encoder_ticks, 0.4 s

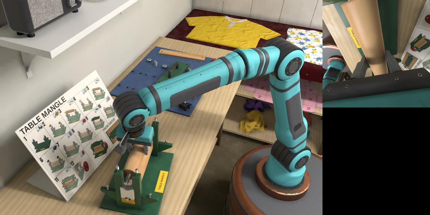R joints -45 18 80 -12 91 129, 618 498 157, 3 -25 -97, 99 12 0, 47. Base. Camera 299 1205 934, 25 -75 -61, -94 -33 1
1533,2253,2960,1916,3081,3515,47,0,0,2048

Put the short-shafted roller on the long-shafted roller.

1533,2255,2982,1915,3058,3521,35,0,0,2048
